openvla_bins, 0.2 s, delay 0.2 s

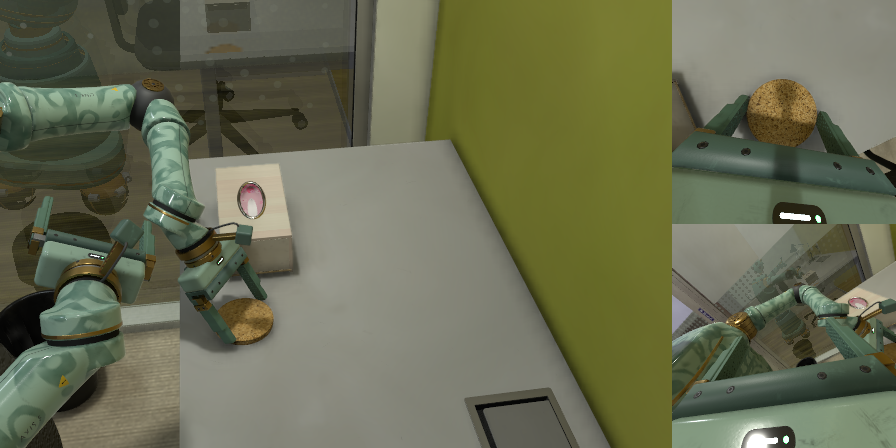R -296 -4 926, -19 -56 81, 89 24 38, 110. L -150 147 1216, 46 80 39, -40 57 -71, 95. Camera 900, 1 -78 -63

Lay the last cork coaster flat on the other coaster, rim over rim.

128 128 128 128 128 128 255 128 128 129 128 128 128 254
